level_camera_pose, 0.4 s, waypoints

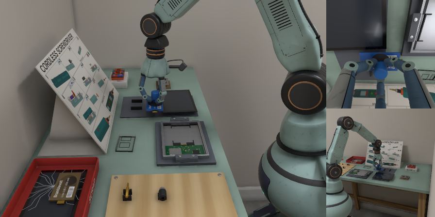R -29 461 999, -2 100 2, -47 0 -88, 17, tips 0 -17 145, 15 8 144, -14 8 144. Base. Camera 526, 0 45 89, 100 0 0
R493615500498600502453500412017t500500500i500500500m500500500 B500500500

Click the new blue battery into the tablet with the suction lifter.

R508615475498600501453500412027t500531479i464479468m536479468
